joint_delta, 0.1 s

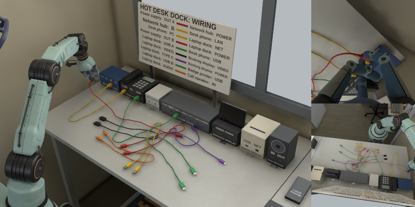R joints -30 25 65 -12 66 25, 580 274 97, 23 3 -97, 97 12 23, 19, tips 0 29 102, 11 3 147, -12 3 148. Torso joints 41. Base. Camera -498 -1188 1179, 59 56 -58, 65 -76 -7

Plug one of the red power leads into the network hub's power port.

R509515500489486550497t500500499i478498489m522496488 B500500500
